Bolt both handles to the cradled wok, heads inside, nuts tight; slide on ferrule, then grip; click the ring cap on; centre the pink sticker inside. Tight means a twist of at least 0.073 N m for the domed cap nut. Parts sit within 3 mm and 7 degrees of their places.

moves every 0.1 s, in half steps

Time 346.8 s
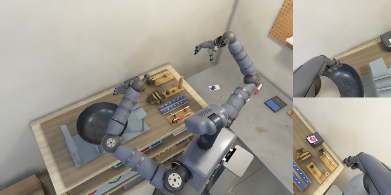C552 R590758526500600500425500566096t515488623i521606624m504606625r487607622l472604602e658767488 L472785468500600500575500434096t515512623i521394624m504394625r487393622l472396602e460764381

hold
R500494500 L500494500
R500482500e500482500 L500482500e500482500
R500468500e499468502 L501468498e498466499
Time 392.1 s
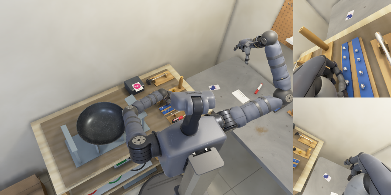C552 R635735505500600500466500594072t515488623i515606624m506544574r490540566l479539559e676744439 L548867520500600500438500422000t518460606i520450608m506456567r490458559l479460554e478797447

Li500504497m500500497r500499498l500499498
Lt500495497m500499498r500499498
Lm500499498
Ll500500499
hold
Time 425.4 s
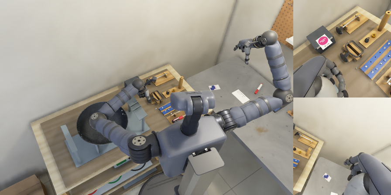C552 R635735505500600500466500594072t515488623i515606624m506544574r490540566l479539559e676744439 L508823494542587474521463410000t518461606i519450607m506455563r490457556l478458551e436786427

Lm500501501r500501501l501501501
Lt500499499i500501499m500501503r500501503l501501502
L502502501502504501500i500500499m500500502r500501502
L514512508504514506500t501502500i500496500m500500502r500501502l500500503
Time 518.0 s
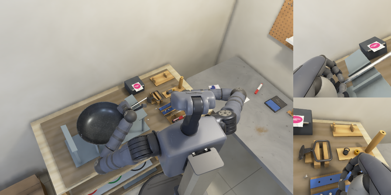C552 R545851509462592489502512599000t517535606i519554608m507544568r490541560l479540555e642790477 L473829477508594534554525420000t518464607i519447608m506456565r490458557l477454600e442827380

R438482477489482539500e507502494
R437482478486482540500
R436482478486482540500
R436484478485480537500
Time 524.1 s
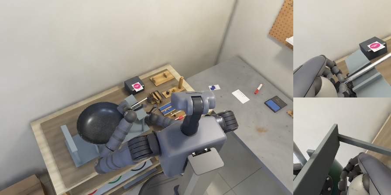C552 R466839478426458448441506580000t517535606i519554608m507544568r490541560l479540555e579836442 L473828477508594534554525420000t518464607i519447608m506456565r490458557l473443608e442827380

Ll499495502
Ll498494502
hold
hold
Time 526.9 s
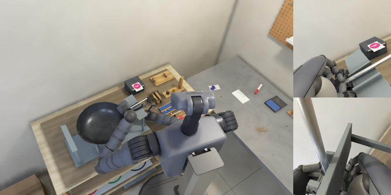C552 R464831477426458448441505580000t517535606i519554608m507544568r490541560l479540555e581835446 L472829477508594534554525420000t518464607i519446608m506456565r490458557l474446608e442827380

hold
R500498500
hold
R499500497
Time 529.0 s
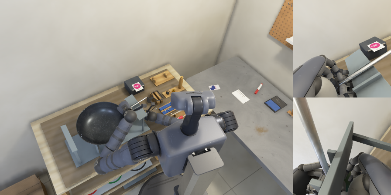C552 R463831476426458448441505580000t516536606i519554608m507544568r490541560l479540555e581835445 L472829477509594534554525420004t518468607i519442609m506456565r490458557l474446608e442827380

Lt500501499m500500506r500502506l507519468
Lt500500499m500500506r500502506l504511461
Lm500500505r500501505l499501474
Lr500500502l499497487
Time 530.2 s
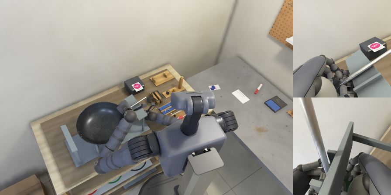C552 R463831476426458448441505580000t517536606i519554608m507544568r490541560l479540555e581835445 L472827476509594534554525420007t518469606i518437608m506457574r490460566l479461560e442826380

L494470489500498496500
L485476484499490482500
L474486484499482469500
L465496484499478458500
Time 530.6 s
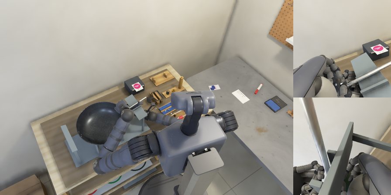C552 R463831476426458448441505580000t517536606i519554608m507544568r490541560l479540555e581835445 L469823474518592535562517424007t518469606i518437608m506457574r490460566l479461560e441826378

L463502485499476453500
L463504485498474451500
L464504484498474451500
L464506484498474451500
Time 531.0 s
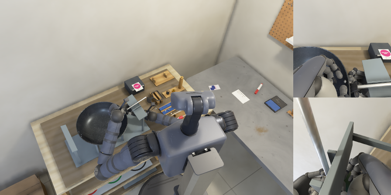C552 R463831476426458448441505580000t517536606i519554608m507544568r490541560l479540555e581835445 L462823470543581540577490437007t518469606i518437608m506457574r490460566l479461560e444828371

L463506485498474451500
L465506486497474453500
L467506485498474455500
L473506488499480462500
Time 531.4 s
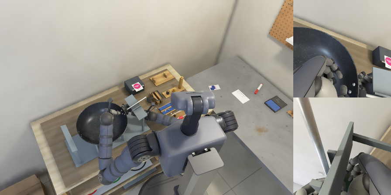C552 R463831476426458448441505580000t517536606i519554608m507544568r490541560l479540555e581835445 L455823468560562550579461453007t518469606i518437608m506457574r490460566l479461560e449832366

L480504491499486473500
L491500496499492487500
hold
L501500498500500500500
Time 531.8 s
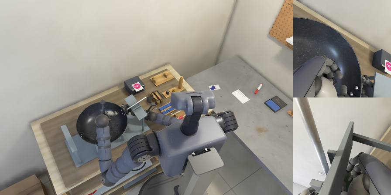C552 R463831476426458448441505580000t517536606i519554608m507544568r490541560l479540555e581835445 L453823467564554554576450459007t518469606i518437608m506457574r490460566l479461560e452833365

hold
hold
L500500500
hold
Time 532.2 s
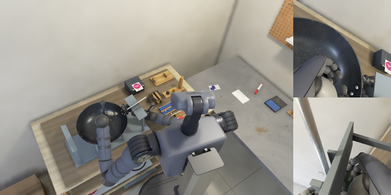C552 R463831476426458448441505580000t517536606i519554608m507544568r490541560l479540555e581835445 L453824466565554554576451458007t518469606i518437608m506457574r490460566l479461560e452833365

L503502503t499495500i500505500
L510506507
L517510512t500496500i501505500
L521514516i500505500
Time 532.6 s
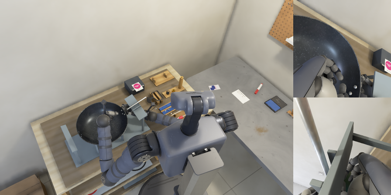C552 R463831476426458448441505580000t517536606i519554608m507544568r490541560l479540555e581835445 L454825468565554554576451458001t517465606i518441608m506457574r490460566l479461560e453834366

L522514514t500499500i500505500
L522514510t500499500i501505500
L516512507t500498500i501505499
L511510505t500497500
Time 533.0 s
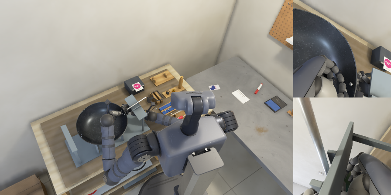C552 R463831476426458448441505580000t517536606i519554608m507544568r490541560l479540555e581835445 L459828470564554554576451458000t518463606i519447608m506457574r490460566l479461560e455835367

L507506503t500497500i500502500
Lt500496500
L503500499t500496500
Lt500499499i500502499
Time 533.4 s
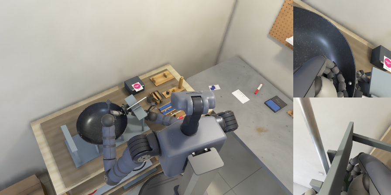C552 R463831476426458448441505580000t517536606i519554608m507544568r490541560l479540555e581835445 L460829471564554554576451458000t517460607i519448608m506457574r490460566l479461560e456836367

Lt500498498i500503498m500500498r500500498l500499498
Lm500500497r500500497l501500497
Lm500500497l501500497
L501500503m500500497r500499498l500500498
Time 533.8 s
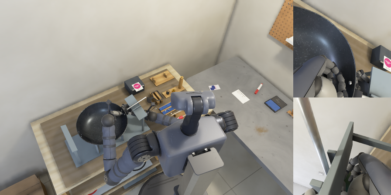C552 R463831476426458448441505580000t517536606i519554608m507544568r490541560l479540555e581835445 L460829471564554554576451458000t517460606i519449608m506456571r490460563l479461557e456836367

L505502509m500500497r500499498l500499498
L507504514
L506504516502498501500
L506502511
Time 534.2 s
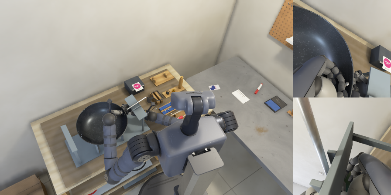C552 R463831476426458448441505580000t517536606i519554608m507544568r490541560l479540555e581835445 L461830473564554554577451458000t517460606i519449608m507456569r490459561l479460555e457836369

L504502506
L503502503
L505504502
L505504502
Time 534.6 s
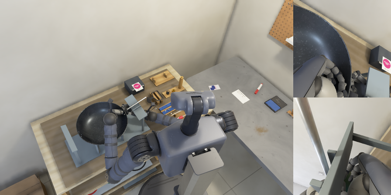C552 R463831476426458448441505580000t517536606i519554608m507544568r490541560l479540555e581835445 L462830475564554555577451459000t517460606i519449608m507456568r490459561l479460555e458837370

L504502502
R500500500502498501500 L502500501
L502500501
R498498499502498501500
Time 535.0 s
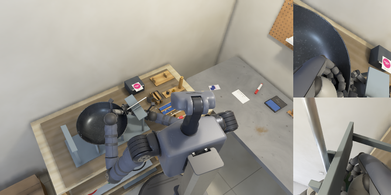C552 R463831476426458447440504580000t517536606i519554608m507544568r490541560l479540555e581835446 L462830475564554555577451459000t517460606i519449608m507456568r490459561l479460555e458837370

L502500501t501499499
L502500501t501497498i501503498
Lt501495497i501505497m500500499r500499499l500500499
R501500498 Lt501493497i501506497m500500497r500499497l500499498
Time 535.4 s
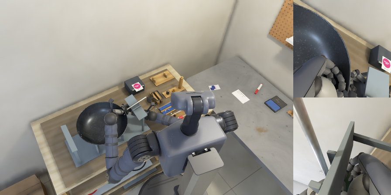C552 R463831476427458446440504580000t517536606i519554608m507544568r490541560l479540555e580835446 L462831475564554555577451459000t518460606i520449607m507456568r490459561l479460555e458837371

Re504498506 L502500501
Lm500500497r500499497l500499498
R500498500 L502502501t501494497m500499498l500499498
R498498499 Li501506497m500499498r499499498l500499498
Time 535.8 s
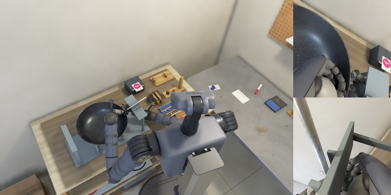C552 R463831476427458446440504580000t517536606i519554608m507544568r490541560l479540555e581834447 L462830475564554555577451459000t517460606i519450607m507456565r490458557l478459552e458837371

Lm500499498
Li501505497
R496498498 Lt500498499i500501499r500499499l500500499
R497498497 Lm500500502r500500501l501501501
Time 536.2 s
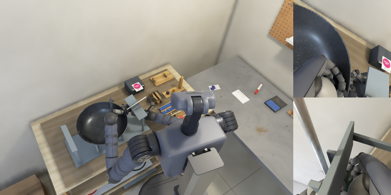C552 R463831476427458446440504580000t517536605i519554608m507544568r490541560l479540555e580834447 L462831475564554555577451459000t517460606i519450607m507455563r490457556l478458551e458837371

Lt500499499m500501503r500501502l501501502
R499496497 Lt501498499m500501504r500502503l501501503
Lt501495498i501505498m500500502r500501502
Lt501494497i501506497m500500499r500500499l500500499
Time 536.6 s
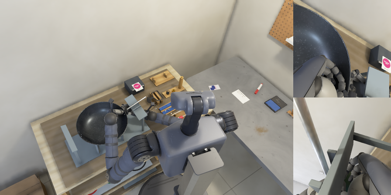C552 R463831476427458446440504580000t516536605i519554608m507544568r490541560l479540555e581834447 L462831475564554555577451459000t518460605i519449607m507456566r490458559l479459554e458837370

Lm500499498r500499498
Lm500499497
Lr500499498l500499499
Ll500499499
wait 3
L504502502
hold
Lt500498500i500502500m500500499
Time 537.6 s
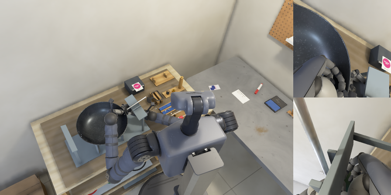C552 R463831476427458446440504580000t516536605i519554608m507544568r490541560l479540555e581834447 L462831475564554555577451459000t518460606i519450607m507455563r490457556l478458551e458837371

Lt501496499i501503499m500501501r500500501l501501501
Lt501494497i501505497
Lm500500501l501500500
L502500501m500499499r500500499
L500500500l500499499
L498498499
L495496496
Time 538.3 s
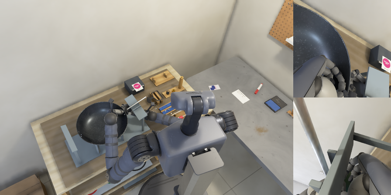C552 R463831476427458446440504580000t516536605i519554608m507544568r490541560l479540555e581834447 L462831475564554554577451459000t518460606i519450607m507455563r490457556l478458551e458837370

L493496490
L492496488
L493494486t500498500i500502500r500499499e488494488
L492494488i500501500m500501502r500500501l501501501
